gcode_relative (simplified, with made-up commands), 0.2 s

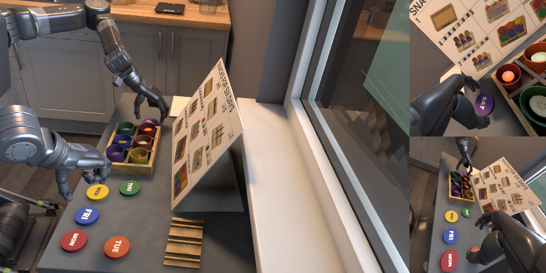R 442 -346 142, 0 0 -100, 64 77 1, 62, tips 15 8 124, 24 85 126, 6 85 126, -10 40 66, -21 39 59. L 540 128 33, 0 0 -100, -100 7 0, 69, tips 15 -5 124, 23 -89 125, 6 -89 125, -10 -40 66, -21 -39 60. Base. Camera 631 -865 641, 9 82 -56, 100 -5 8

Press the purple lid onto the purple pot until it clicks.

T2 G91 G1 X1.0 Y0.0 Z-12.5 A0.0 B0.0 C0.0 S60.2
T2 M100 (thumb) 0.0 -2.0 0.0
T2 M100 (index) 1.0 2.4 0.0
T2 M100 (middle) 0.0 2.0 0.0
